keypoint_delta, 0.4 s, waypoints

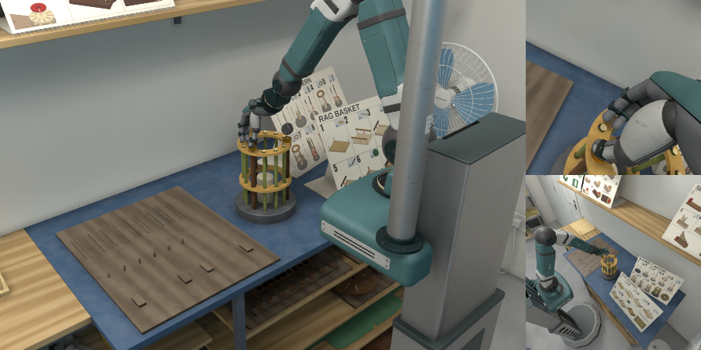R -51 657 1394, -19 98 -8, -46 -2 89, 25, tips 17 31 124, 23 71 126, 7 71 126. Base. Camera 1764, -1 48 88, 100 2 0

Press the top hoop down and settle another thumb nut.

R504497499511500476490501520t495477502i500500500m500500500 B500500500
